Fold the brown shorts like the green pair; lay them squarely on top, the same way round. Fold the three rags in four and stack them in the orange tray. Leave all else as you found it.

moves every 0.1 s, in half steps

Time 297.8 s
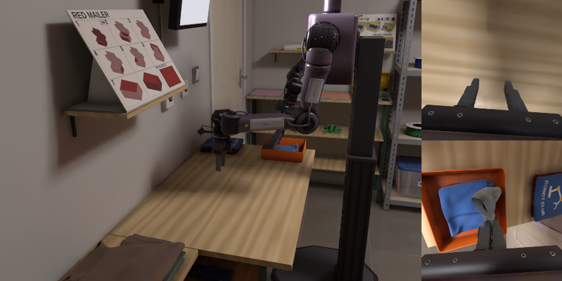C518 R584643739471595509409469528003e645538789 L505656626495600502530500595045e588602612

R483450504
R488456502
R493462501
R494470499
R497480500
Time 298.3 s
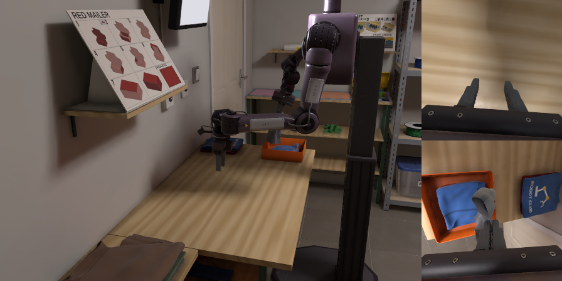C518 R581632740471595509409469529003e645535789 L505656626495600502530500595045e588602612

R499490498
hold
hold
R502498499
hold
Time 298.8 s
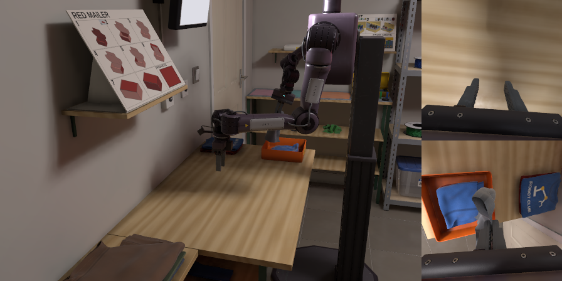C518 R580631740471595509409470529003e645535789 L505656626495600502530500595045e588602612

hold
hold
B492500500
B477500500
B462500500
